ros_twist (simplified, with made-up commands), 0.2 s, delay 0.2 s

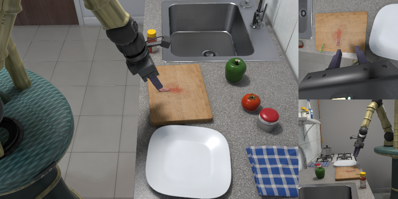R 193 446 139, 16 37 -92, 86 -50 -5, 42. Camera 649 -54 760, -48 50 -72, 74 67 -3

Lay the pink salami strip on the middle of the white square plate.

twist: {linear: {x: -0.052, y: 0.111, z: -0.132}, angular: {x: -0.01, y: -0.13, z: -0.37}}
gripper: {position: 0.042}
